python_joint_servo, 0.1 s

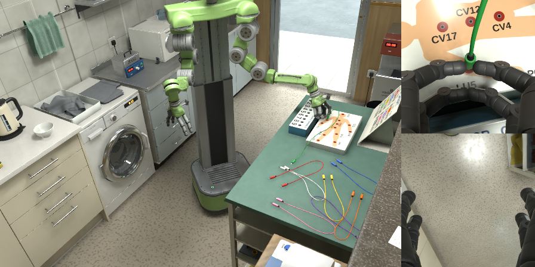R joints 26 -36 93 57 114 156 59, 398 -342 1011, -2 3 -100, 87 48 0, 126, tips 18 -74 147, 18 74 147, -18 74 147, -18 -74 147. L joints 53 -23 62 51 35 -71 80, 422 560 851, 47 25 -85, 47 -88 0, 6, tips 19 12 131, 18 -10 131, -18 -6 130, -18 6 130. Torso joints 781. Base. Camera 2033 -578 2111, -80 17 -57, 27 96 -9
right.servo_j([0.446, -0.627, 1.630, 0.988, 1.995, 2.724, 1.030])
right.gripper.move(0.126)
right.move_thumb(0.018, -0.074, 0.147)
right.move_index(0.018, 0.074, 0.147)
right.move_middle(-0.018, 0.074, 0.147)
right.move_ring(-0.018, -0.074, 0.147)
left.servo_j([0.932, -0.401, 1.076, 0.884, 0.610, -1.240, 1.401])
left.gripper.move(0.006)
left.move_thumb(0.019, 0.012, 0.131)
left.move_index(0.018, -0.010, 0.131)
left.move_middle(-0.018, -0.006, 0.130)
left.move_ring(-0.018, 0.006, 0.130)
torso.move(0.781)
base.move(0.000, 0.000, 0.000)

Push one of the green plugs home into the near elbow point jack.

right.servo_j([0.446, -0.629, 1.631, 0.990, 1.995, 2.725, 1.029])
left.servo_j([0.934, -0.403, 1.079, 0.885, 0.613, -1.244, 1.399])
left.gripper.move(0.000)
left.move_thumb(0.019, 0.010, 0.129)
left.move_index(0.019, -0.007, 0.129)
left.move_middle(-0.018, -0.003, 0.128)
left.move_ring(-0.018, 0.003, 0.128)
